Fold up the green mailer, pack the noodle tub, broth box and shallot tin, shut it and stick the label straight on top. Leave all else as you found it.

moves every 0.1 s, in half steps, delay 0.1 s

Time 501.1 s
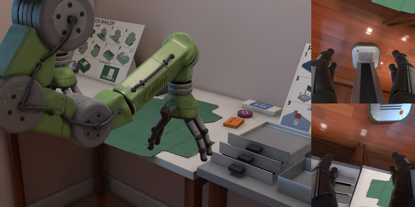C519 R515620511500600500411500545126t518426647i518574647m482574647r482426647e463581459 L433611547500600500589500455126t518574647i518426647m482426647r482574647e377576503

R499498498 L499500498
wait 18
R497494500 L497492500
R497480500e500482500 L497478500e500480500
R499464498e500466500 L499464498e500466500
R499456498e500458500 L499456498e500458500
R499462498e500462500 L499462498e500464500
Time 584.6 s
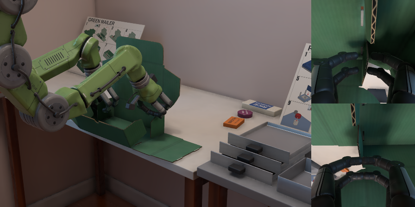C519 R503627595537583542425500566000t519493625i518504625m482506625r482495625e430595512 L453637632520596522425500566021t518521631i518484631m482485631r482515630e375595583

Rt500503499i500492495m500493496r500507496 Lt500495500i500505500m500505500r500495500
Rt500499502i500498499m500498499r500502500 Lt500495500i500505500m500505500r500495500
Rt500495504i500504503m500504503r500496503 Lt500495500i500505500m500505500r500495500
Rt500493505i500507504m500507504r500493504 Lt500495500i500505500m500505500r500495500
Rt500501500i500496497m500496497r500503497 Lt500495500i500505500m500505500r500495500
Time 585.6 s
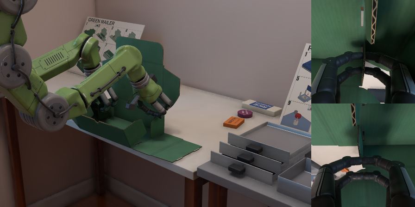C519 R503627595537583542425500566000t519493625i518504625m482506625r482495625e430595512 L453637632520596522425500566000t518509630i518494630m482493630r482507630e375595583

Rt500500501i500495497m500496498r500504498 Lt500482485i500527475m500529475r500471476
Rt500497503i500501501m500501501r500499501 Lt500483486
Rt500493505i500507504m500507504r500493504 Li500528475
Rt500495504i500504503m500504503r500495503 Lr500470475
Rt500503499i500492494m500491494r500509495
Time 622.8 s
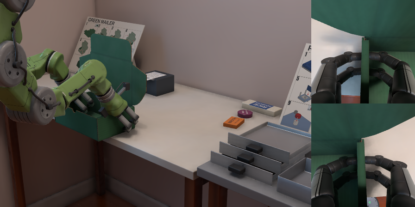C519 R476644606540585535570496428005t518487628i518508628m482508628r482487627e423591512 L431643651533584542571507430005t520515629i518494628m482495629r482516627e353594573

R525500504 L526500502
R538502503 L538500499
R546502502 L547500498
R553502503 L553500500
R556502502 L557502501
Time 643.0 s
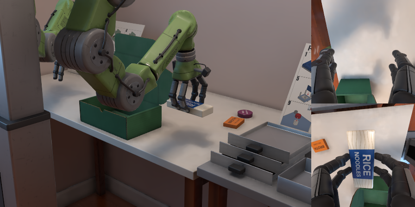C519 R520616580510599509431513429050t519465646i518531646m482531646r482465646e475585516 L416617683502600502570497571126t519574647i518427647m482426647r482574646e406575608

R387506518e484500471
R390504533e495498486
R397502551e503498512
R403500563e508492536 Le500502500
R411498576e505492556
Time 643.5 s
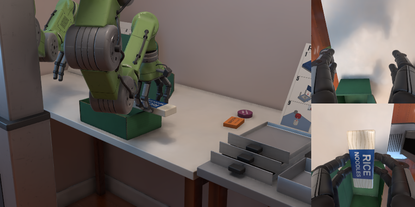C519 R493617591510599508431512429050t519465646i518531646m482531646r482465646e474584516 L417617683502600502570497571126t519574647i518427647m482426647r482574646e406575608

R418498583e501496573
R423498587e495496581
R423496587
R426496589
R432496584
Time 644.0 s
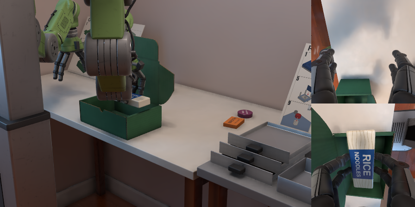C519 R475617612509599507431512429050t519465646i518531646m482531646r482465646e473583533 L417617683502600502570497571126t519574647i518427647m482426647r482574646e406575608

R456496555
R483496520
hold
hold
hold
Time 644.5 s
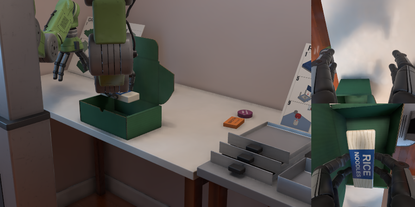C519 R468617621509599508431512429050t519465646i518531646m482531646r482465646e470581544 L416617683502600502570497571126t519574647i518427647m482426647r482574646e406575608

R500498500502500501500
R501512498
R502540494
R502560491
R502566491
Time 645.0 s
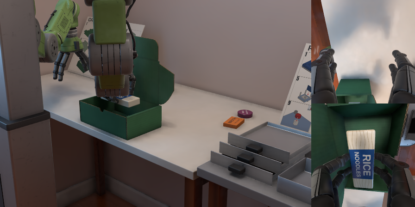C519 R468624621508599508431512429050t519465646i518531646m482531646r482465646e470585542 L416617683502600502570497571126t519574647i518427647m482426647r482574646e406575608

R499566494
R500568497
R500556497
R500536497
R500518497
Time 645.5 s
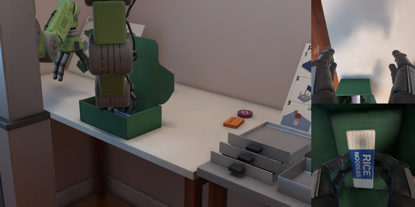C519 R468640620508599508431512429050t519465646i518531646m482531646r482465646e471590539 L416617683502600502570497571126t519574647i518427647m482426647r482574646e406575608

R500508497
R500504497t500506499i500490498m500490498r500511498
Rt500501500i500500501m500500501r500501500
Rt500499500i500501500m500501500r500499500
Rt500498500i500502500m500502500r500499500
Rt500498500i500502500r500498500
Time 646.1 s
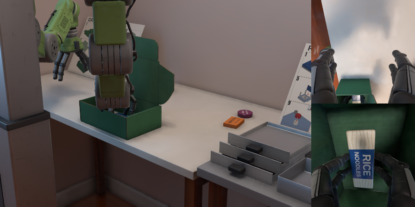C519 R468641620508599508431512429054t519463646i518533647m482533646r482463646e471591539 L416617683502600502570497571126t519574647i518427647m482426647r482574646e406575608

Rt500497500i500502500m500502500r500498500
Rt500496500i500507500m500506500r500496500
Rt500498500m500506500r500497500
Rm500505500
hold
hold
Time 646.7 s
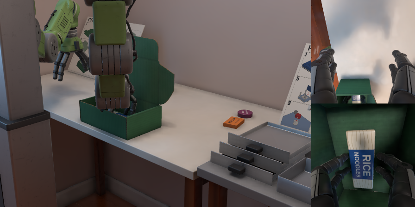C519 R468641620508599509431512429064t519459646i518540647m482539646r482460646e471591539 L416617683502600502570497571126t519574647i518427647m482426647r482574646e406575608

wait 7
R501500498
hold
R501500498
hold
hold
R499444494499500502500
R500394487498500503500
R512384464494500505500
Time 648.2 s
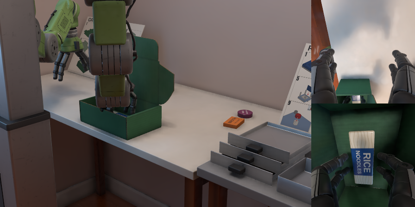C519 R468631620507599508431511429065t519459646i518540647m482540646r482460646e471588540 L417617683502600502570497571126t519574647i518427647m482426647r482574646e406575608

R531408436488500509500
R560438420488500509500
R585466413490500507500
R595486409492500504500
R597494407t500498500i500503500m500503500r500497500
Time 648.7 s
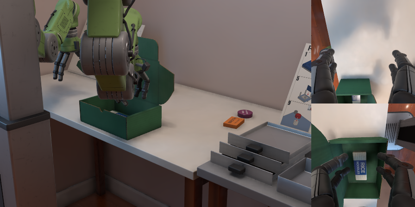C519 R481617602501600502430502428065t519459646i518540647m482540646r482460646e474582531 L417617683502600502570497571126t519574647i518427647m482426647r482574646e406575608

R600498410497500500500t500495500i500506500m500506500r500494500
R604500418497502500500
R613500435498514499500
R624500455497528498500r500499500
R627500480497544498500
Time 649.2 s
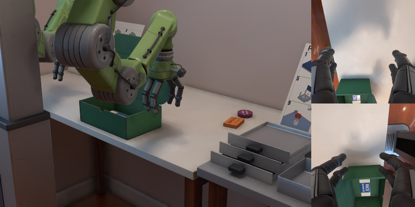C519 R512616582499600501424500436075t519454646i518546647m482545646r482454646e476579518 L416617683502600502570497571126t519574647i518427647m482426647r482574646e406575608

R626500505498554499500
R620500533500562497500
R614498558500566497500
R607498575500570497500
R601496583500572497500
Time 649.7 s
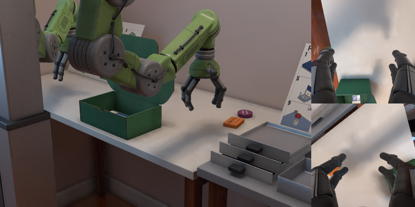C519 R543617592499600499401499486075t519454646i518546647m482546646r482454646e495578538 L417617683502600502570497571126t519574647i518427647m482426647r482574646e406575608

R596496589501572496500
R592498594502572497500
R585498596502570497500
R575496593502564497500
R545496564504542495500
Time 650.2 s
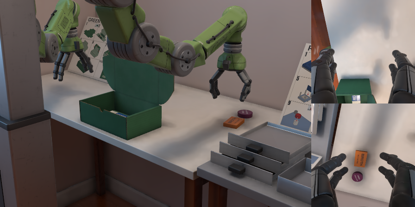C519 R564617614498600498409499542075t519454646i518546647m482546646r482454646e512572557 L417617683502600502570497571126t519574647i518427647m482426647r482574646e406575608

R516496525
hold
hold
hold
hold
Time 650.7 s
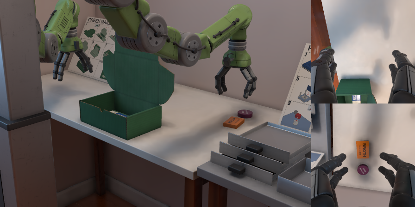C519 R568617619500600500415501553075t519454646i518546647m482546646r482454646e517566563 L416617683502600502570497571126t519574647i518427647m482426647r482574646e406575608

hold
R500500500
hold
hold
hold
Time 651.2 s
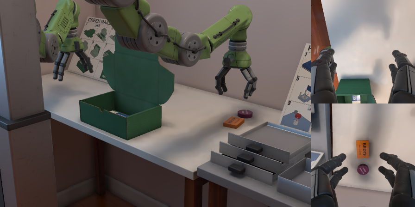C519 R568617620500600500415500553075t519454646i518546647m482546646r482454646e517566563 L417617683502600502570497571126t519574647i518427647m482426647r482574646e406575608

hold
R500530497t500503500i500497500m500497500r500503500
R501560496t500507500i500491500m500491500r500509500
R501576496t500503500i500497500m500496500r500504500
R500572497t500499500i500501500m500501500r500499500
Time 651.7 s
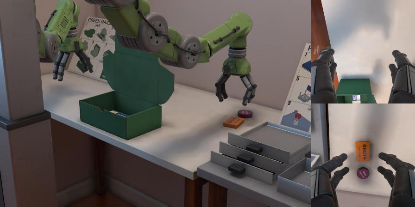C519 R569627620500600499415500553065t519459646i518540647m482540646r482460646e517569562 L417617683502600502570497571126t519574647i518427647m482426647r482574646e406575608

R500572497
R498570496t500500501i500499500m500499500r500501500
R500552497t500506501i500492500m500492500r500508500
R500532497t500502500i500498500m500498500r500502500
R501514498t500505500i500495500m500495500r500505500
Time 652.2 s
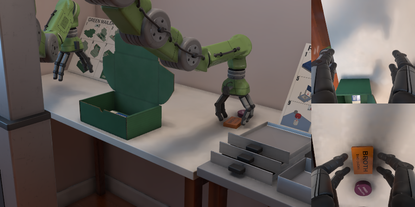C519 R569642620500600499415500553062t519461647i518538647m482538646r482462646e517569563 L417617683502600502570497571126t519574647i518427647m482426647r482574646e406575608

R498508496t500505500i500495500m500495500r500505500
Ri500495500m500495500r500505500
Rt500505500i500495500m500495500r500505500
Rt500505500i500495500m500495500r500505500
Rt500505500i500495500m500495500r500505500
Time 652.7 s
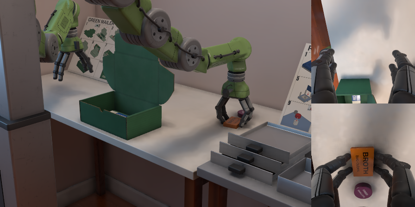C519 R568644620500600500415500553050t519467647i518533647m482533646r482467646e517570563 L417617683502600502570497571126t519574647i518427647m482426647r482574646e406575608

Rt500505500i500495500m500495500r500505500
Rt500503499i500496499m500496499
R500500497t500508497i500488497m500488497r500512497
Rt500514496i500480495m500480495r500519495
Rt500515496i500479494m500479494r500521494
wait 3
R498496496
hold
hold
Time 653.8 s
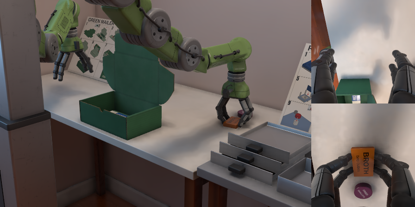C519 R569644619500600500415500553044t519470646i518530646m482530646r482470646e517570562 L417617683502600502570497571126t519574647i518427647m482426647r482574646e406575608

hold
R495450494500496500500
R488402486500492500500
R472390467500484500500
R455408444499474502500
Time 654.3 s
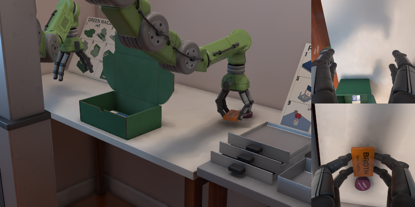C519 R568634619501600500414501550044t519470646i518530646m482530646r482470646e515572561 L417617683502600502570497571126t519574647i518427647m482426647r482574646e406575608

R441432426499458502500
R431454419499444502500
R425474414498436503500
R420482413496432502500
R413490415496432502500
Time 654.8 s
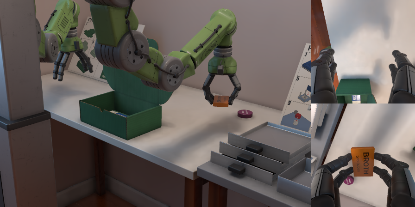C519 R550617598501600501400501506044t519470646i518530646m482530646r482470646e498581541 L417617683502600502570497571126t519574647i518427647m482426647r482574646e406575608

R407496421496432502500
R401500431496434502500
R395502444498436503500
R388502466498442503500
R383502490499450502500
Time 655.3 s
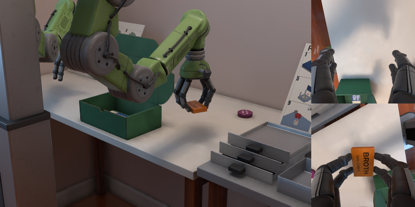C519 R527616582501600501411501454044t519470646i518530646m482530646r482470646e482581525 L416617683502600502570497571126t519574647i518427647m482426647r482574646e406575608

R382500514499460502500
R386500532498470503500
R395502554498484503500
R401502569499494502500
R409500579
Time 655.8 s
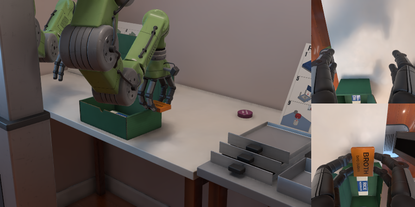C519 R498616587501600500430500429044t519470646i518530646m482530646r482470646e475581519 L417617683502600502570497571126t519574647i518427647m482426647r482574646e406575608

R412500584
R417500588
R424500585
R452498554
hold
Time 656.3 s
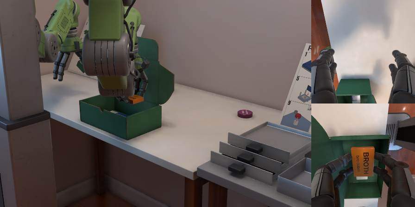C519 R475617612501600499430500428044t519470646i518530646m482530646r482470646e473581541 L416617683502600502570497571126t519574647i518427647m482426647r482574646e406575608

R498498499
R501498496503500502500
hold
hold
Re500456490
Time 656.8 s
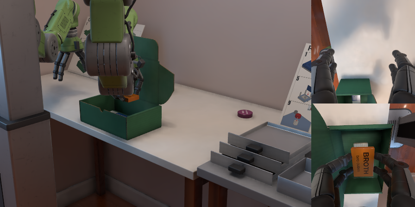C519 R474617612500600500430500428044t519470646i518530646m482530646r482470646e474582540 L417617683502600502570497571126t519574647i518427647m482426647r482574646e406575608

Re500456490
R501500498
Re500456490
Re500456490
Re500456490
